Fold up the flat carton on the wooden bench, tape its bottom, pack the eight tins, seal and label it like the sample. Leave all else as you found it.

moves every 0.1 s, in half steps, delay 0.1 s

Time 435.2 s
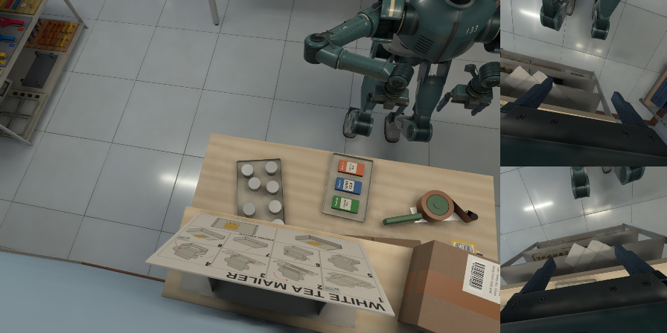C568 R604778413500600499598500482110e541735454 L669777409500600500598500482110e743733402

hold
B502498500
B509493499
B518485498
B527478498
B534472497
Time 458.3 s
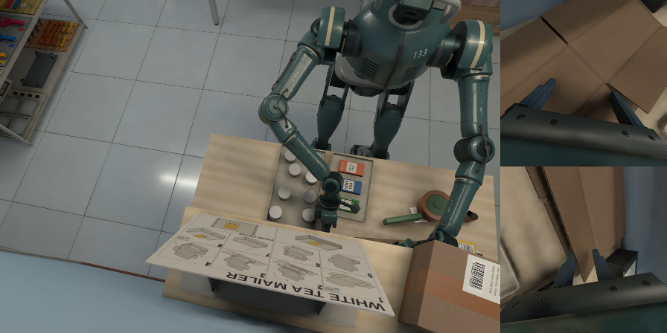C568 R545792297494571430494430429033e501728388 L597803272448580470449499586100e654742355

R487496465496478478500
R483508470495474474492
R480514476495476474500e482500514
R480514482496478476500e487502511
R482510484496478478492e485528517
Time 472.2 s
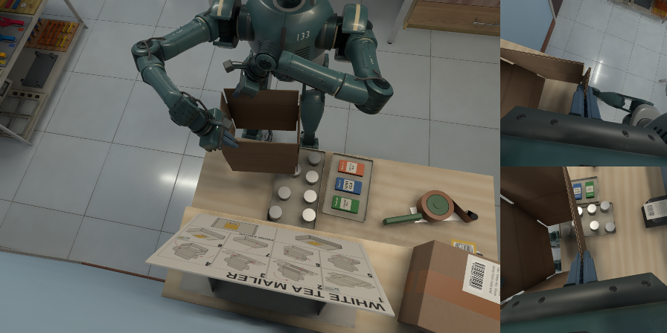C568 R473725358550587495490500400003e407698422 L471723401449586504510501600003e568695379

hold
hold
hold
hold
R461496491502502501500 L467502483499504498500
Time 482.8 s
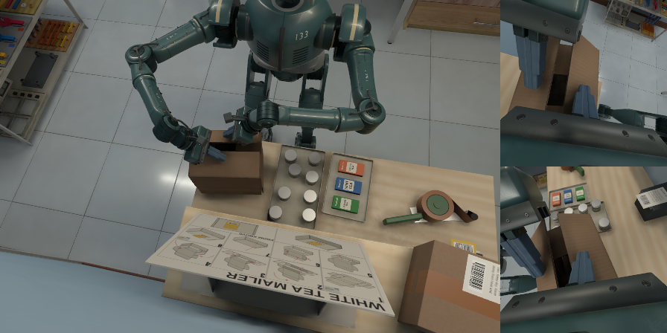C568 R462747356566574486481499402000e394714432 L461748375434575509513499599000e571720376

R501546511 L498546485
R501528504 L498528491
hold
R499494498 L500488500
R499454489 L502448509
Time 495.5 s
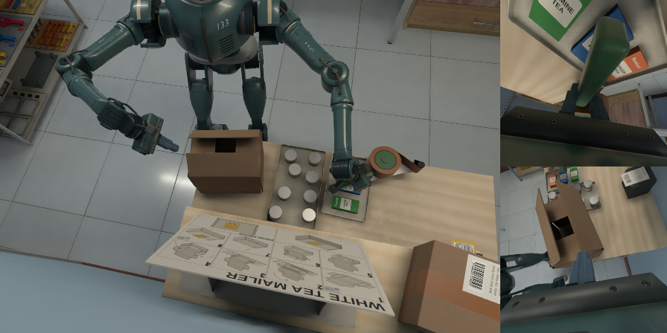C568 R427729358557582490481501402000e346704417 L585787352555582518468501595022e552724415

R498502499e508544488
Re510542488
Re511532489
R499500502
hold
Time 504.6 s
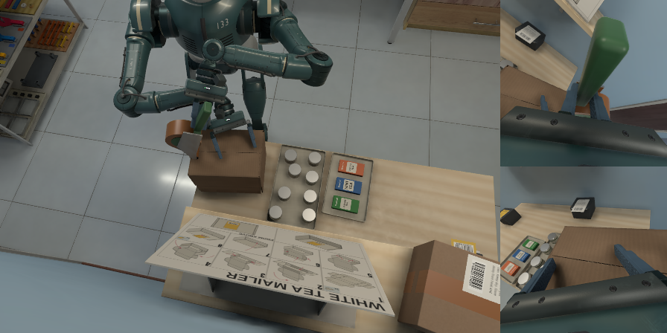C568 R473753365528553420406500467110e382730403 L448708363475551417410457501022e533701407

R494512500 L528514495
R488502505 L516514496
R479494523505506504500
R471488544501512502492e502484499
R466490563499518502500e507468496 L502512499
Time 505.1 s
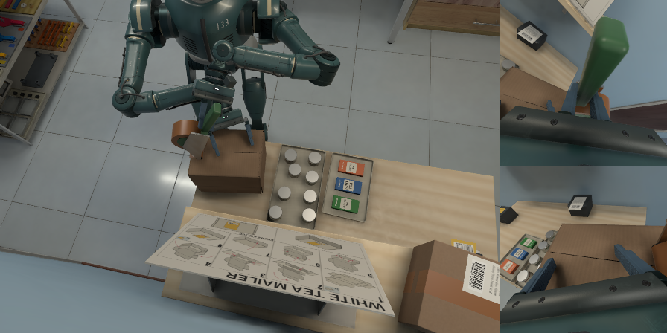C568 R470752368525556421405500470110e381730403 L453708363474550417411454501022e539704409

R462502568500520500500e509458496 Le498492501
R471516546502514501492e507462498
R483524516e501466498 L507512498502500494500
R492522500502502501492e501474498 L530516498502500499500
Re498482499 L559518496501500502500
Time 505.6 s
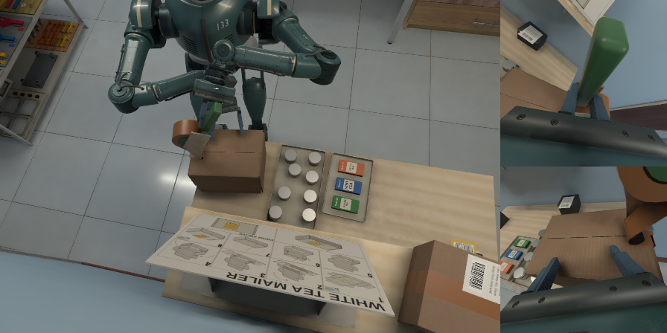C568 R463753379517554418402500480089e382721402 L454708363473550417411454501022e539703409

R500518500503500503492 L578518495503500505500
R501518498 L580518495503500505500
R499518498505500504492 L580518495503500505500
L580518495502500507500
L581520494502500509500
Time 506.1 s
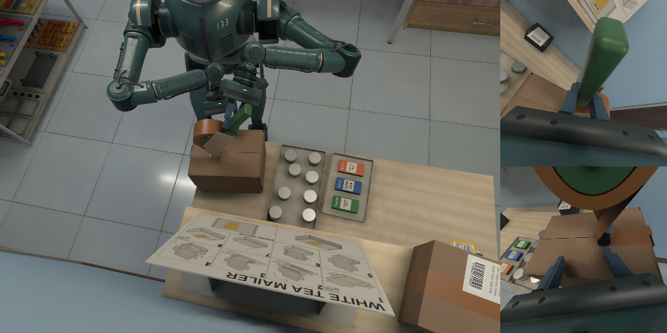C568 R463753379517554417402500481070e382718402 L473710363469547418416446501022e557710420

L580520495502500509500
L580522495502500509500e556518580
L580522495501500511500e551514585
L580522495503500511500e545514585
L578522495503498511500e536510581
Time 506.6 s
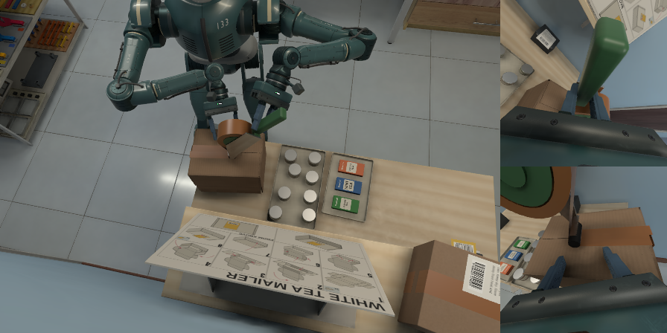C568 R463753379517554417402500481070e382718402 L493714362462542418424435501022e573717440

L579520493501498511500
L579520493501500511500
L576518494501500511500
L570518495501498513500
L561518496501498513500
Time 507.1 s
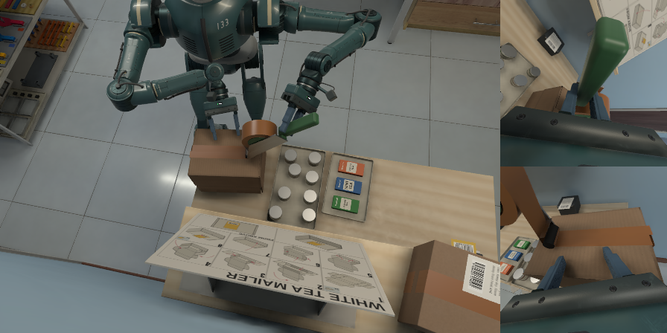C568 R463753379517554417402500481070e382718402 L513718362457538418434425501022e581719461

L557516495501500513500
L553516496501500511500
L549514495501498511500
L536514498500498508500
L526514497498498506500
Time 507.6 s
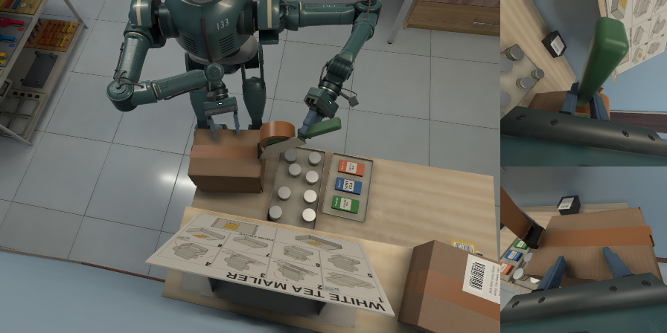C568 R463753379516554417402500481070e382718402 L526722361453533418443418500022e582717473

L515510498
L505504497500500500500
hold
hold
L504504499
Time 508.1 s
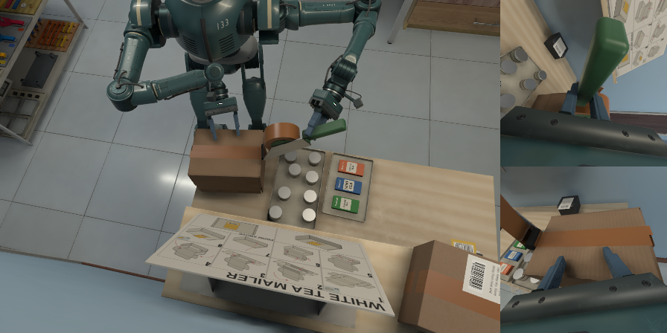C568 R463753379516554417402500481070e382718402 L529724361453533418443418500022e582717475

L511510499500500506500
L509518498
L501518498
L490518499
R498518499 L482516499
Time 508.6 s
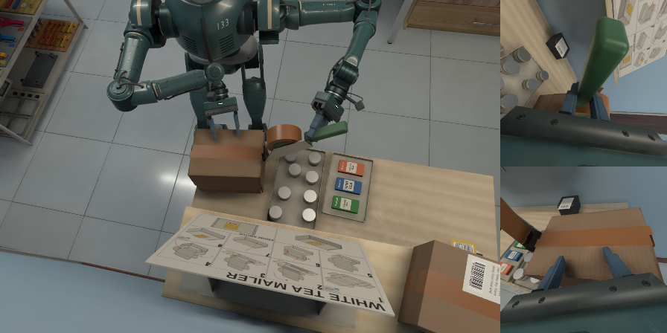C568 R463753379516554417402500481070e382718402 L530727361453532418444417500022e582717476

L480516498
L480518498
L479514500500502506500
L477506500500502500500
L468492502502502492500
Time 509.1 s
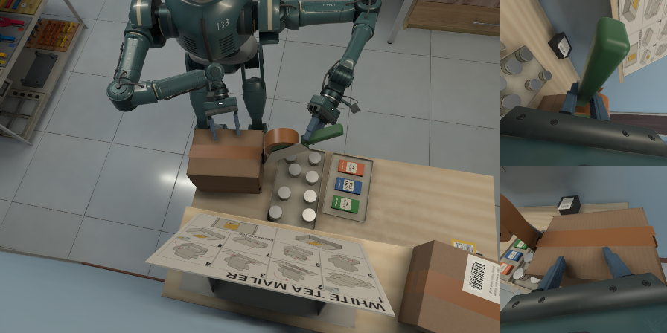C568 R463753379516554417402500481070e382718402 L528731361454533418442419500022e582717476

L458478501502502486500
L454470500500502484500
L452470501500504484500
L454472502500502484500
L456474500500502485500
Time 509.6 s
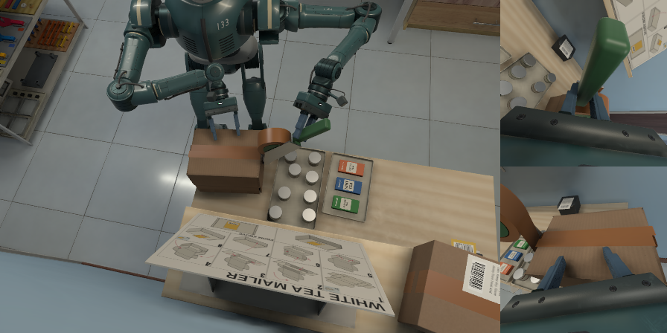C568 R463753379516554417402500481070e382718402 L521726361462543418426433500022e582718469

L467484499499502496500
hold
hold
hold
L511496499501500511500
L529494500500500515500
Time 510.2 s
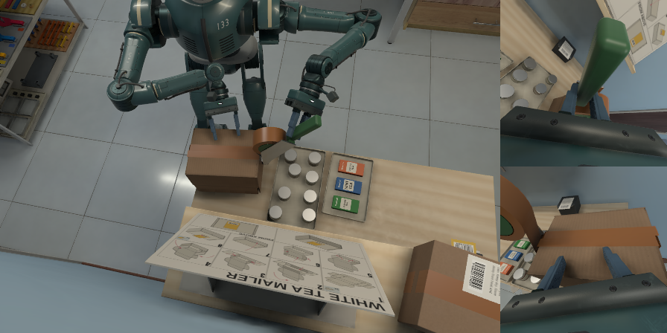C568 R463753379516554417402500481070e382718402 L517724361465545418420440500022e581719463

L546492498500500515500
R498512501 L552488498499500510500
R496486507e498462501 L553462496499500510500
R494456513e499438504 L556440499499496512500
R496438513 L563446503503490518500
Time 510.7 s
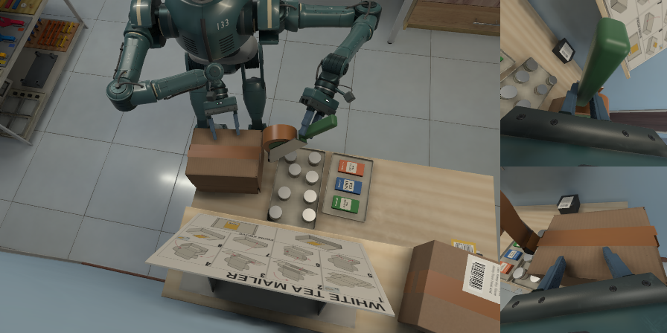C568 R463753380516556418402500481070e382715402 L527721361461542418426432500022e582718470

R496448513500500500500 L569474505509480526500
R496472505 L576518505517470536500
R499488502 L579552508521460543500
L582570511523456544500e500496546
L580570510523456544500e497498539
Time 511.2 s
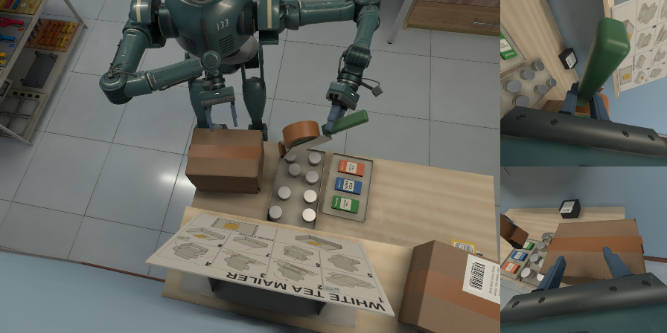C568 R462742382516556418402500481070e381707403 L545719362468542415447418479022e582715479

L580570510524458546500
L582572513524458546500
L580570512525458544500
L580570512525456544500
L578570511522456546500
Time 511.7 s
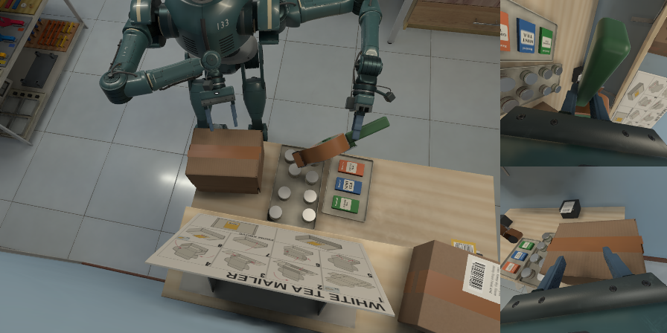C568 R462742382516556418402500481070e381707403 L567738365484551416495414449022e581714486

L579570514522458546500
L579570514522458546500
L577570513523458544500
L575570515523458544500
L575570515523458544500
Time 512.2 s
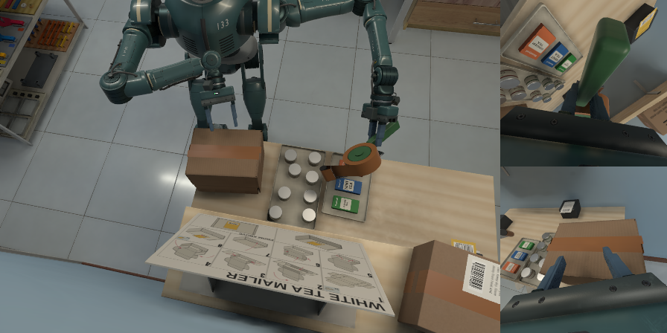C568 R462742382516556418402500481070e382707403 L587756369493564424548435441022e581714485

L575568515522456546500
L575568513521456543500
R498500499 L575568513521458543500
L573568514521460543500
L569566513518462540500
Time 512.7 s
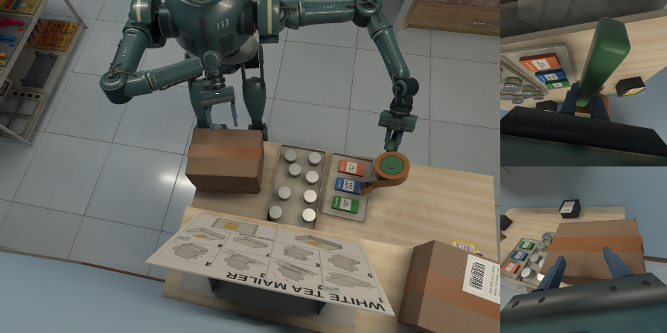C568 R462742382516556418402500481070e381707403 L607776373493578437587474459022e582718475

L561566511516466533500
L540566507509478519500
L518562503504490507500
L506552502
L504540501
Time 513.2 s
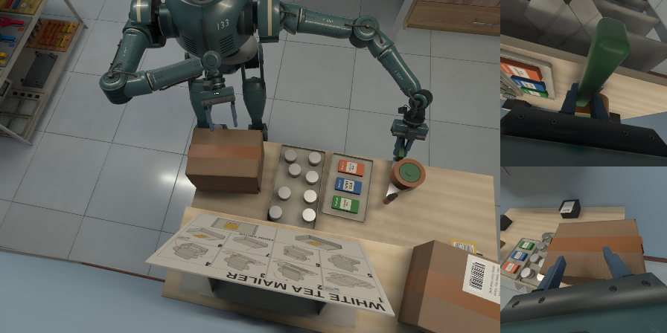C568 R462742382516556418402500481070e381707403 L619794375488583446598502480022e580726461

L502528501496500499500
L500520500496500499530
hold
L500502500
hold
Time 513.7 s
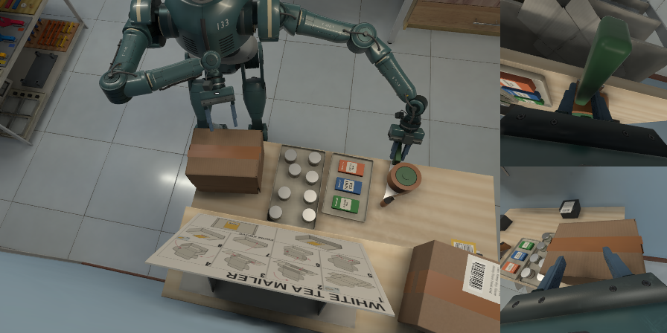C568 R462742382516556418402500481070e381707403 L619801375488583445598501480032e579730458

L500502500
hold
hold
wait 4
L498498501
hold
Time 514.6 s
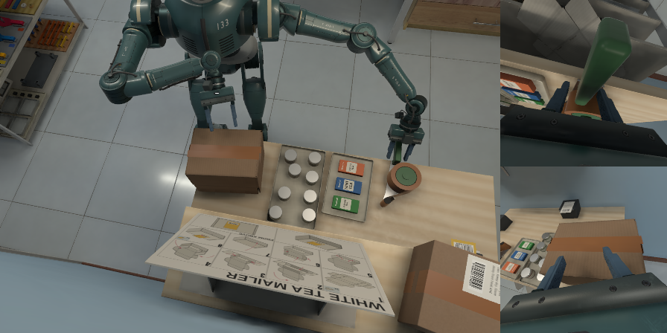C568 R462742382516556418402500481070e381707403 L619801375488582445598501480052e579730458

L500500500
hold
L500494500
L499454502
R496500501502500499500 L496414501
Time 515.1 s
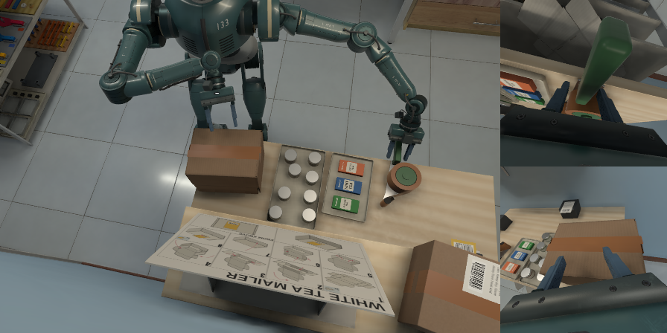C568 R462742382516556418402500481070e381707403 L619800376488583445598501480052e579729459

R477502500508504492500 L482408499499506504500
R454504500519508485492 L460428495496514507508
R426506496530514473500 L432458489491522510500
R404508494541518466500 L410480487488528513500
R396508494546520463500e363536551 L399492488488532513500
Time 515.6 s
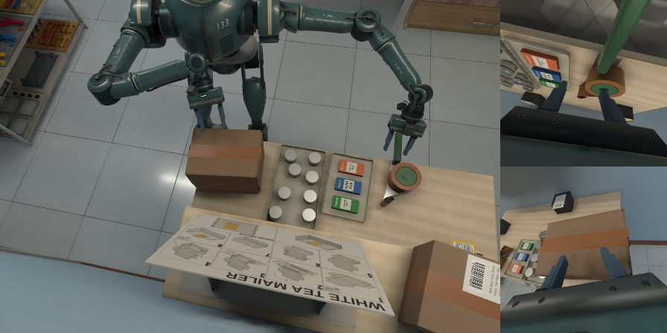C568 R451743382519566427402516489062e370711405 L609782374478579443595505470060e581722466

R400508493546520461500 L399492488487532515500
R410508494546520461500 L401490489487532515500
R415510493546522461500 L401490489487532515500
R422510490546520463497 L402492487487532515500
R429510488546520463500 L401492489487532515500
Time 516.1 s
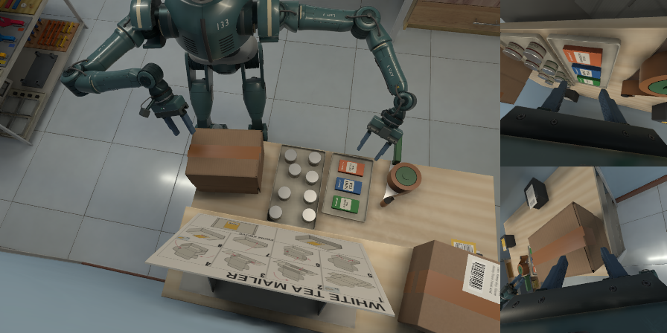C568 R426745380534582454414547520060e339721421 L583780371452568445581512443060e581722468

R437512487546520461500 L401492489487532515500
R443514488546520461500 L401490489487532515500e498508477
R452516486546520461500 L403490491487532515500e495508472
R460518487546520461500 L403488491487532515500
R469520485546520461500 L405492492487532515500
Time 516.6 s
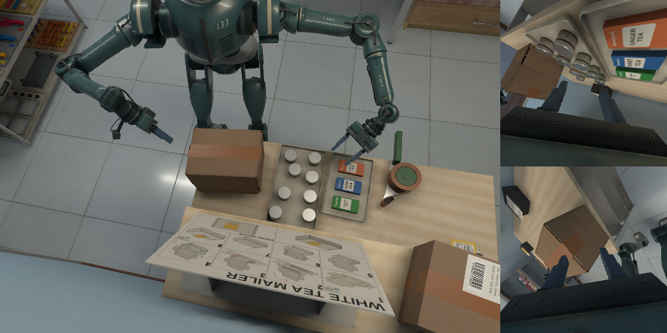C568 R411749376557580480440557556059e327727435 L558778368429554456560514421060e581724463

R477524485546520463500 L405492492487532515500
R488528484546520463500 L405490492487532515500
R496532484546520461500 L405490492487532515500
R505536483546520461500 L404490494487532515500
R514540481546520461500 L404490494488532513500
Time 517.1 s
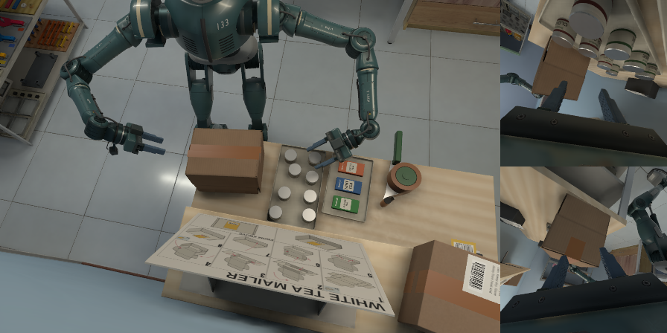C568 R407756372580560498471543586059e326735438 L533776366412539474533511406060e577730453

R526546482546520463500 L406490494488532513500
R536550483546522463500 L407490492487532515500
R547556482546522463500 L408492493487532515500
R549558482543520464500 L414492495488528513500
R534538491527512477500 L445494497492518508500
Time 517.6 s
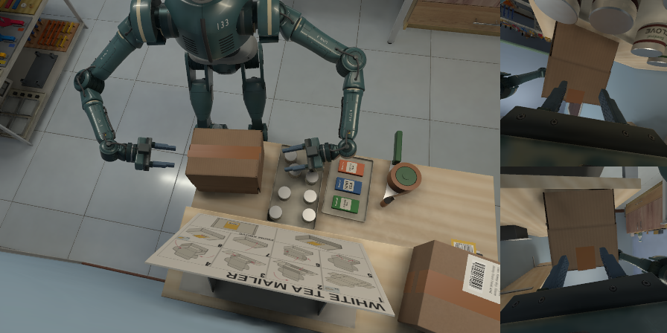C568 R416769367595530500497508600059e331747437 L508773364403525497504503400060e570737439

R513514497
hold
L500500500
R500500500500500500500 L496502499e500494494
R509504507500504500500 L481504501500504500500
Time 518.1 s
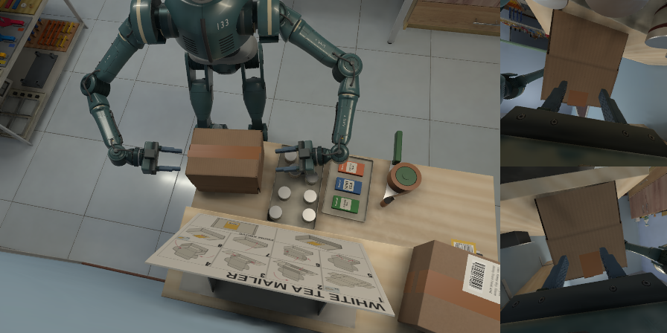C568 R419772367597523499501500600059e334752436 L504773364403523501499500400060e566739435

R520508512500506500500 L466508503500506500500
R525512515500506500500 L457512505500508500500
R525512513500506500500 L458510503500506500500
R522510510500506500500 L462508502500504500500
R521506508500504500500 L468506502500504500500
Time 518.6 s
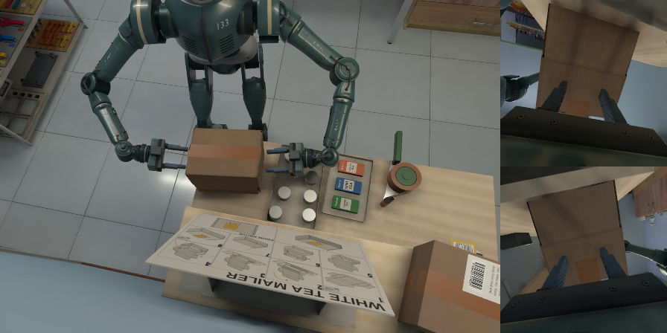C568 R424774369597523494506500600059e334754439 L495775365403523506493500400060e564740431

R519504505500502500500 L475504501
R518502501500502500500 L479502500
R516502500 L483502501
R515500500 L485502502
R514500502 L487502503
